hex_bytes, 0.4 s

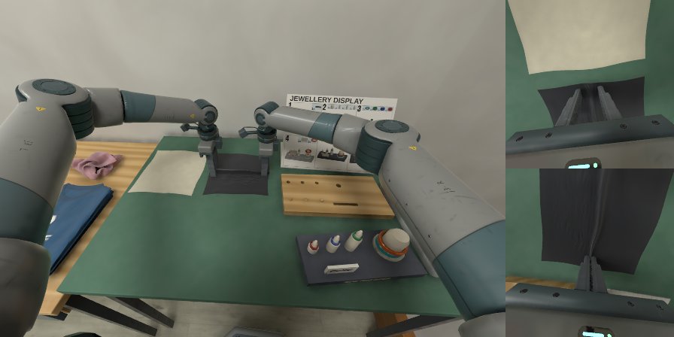R 49 554 570, 0 100 0, 6 0 100, 2. L -160 550 580, 0 100 0, 6 0 100, 40. Base. Head 7 43. Camera 567, 0 68 73, 100 0 0

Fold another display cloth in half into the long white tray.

800800800800800800F9A7FB80483B800800800B08800800800800800
